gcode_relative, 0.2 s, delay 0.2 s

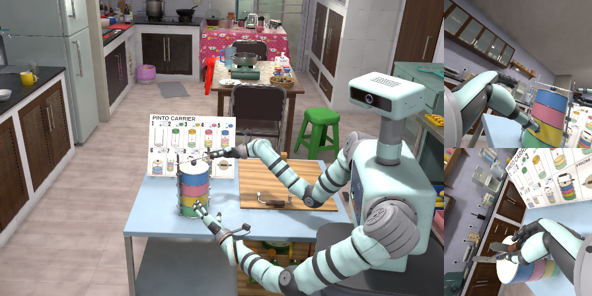R 590 -389 243, 76 65 5, 58 -64 -50, 24, tips 12 21 105, 20 57 106, 5 57 106. L 560 -144 148, 30 -95 0, -80 -25 -55, 81, tips 13 10 103, 18 -89 104, 3 -90 105. Base. Camera 351 1077 988, 12 -89 -43, -99 -15 3

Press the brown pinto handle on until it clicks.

T1 G91 G1 X-4.3 Y-3.8 Z0.5 A0.0 B0.0 C0.0 S28.3
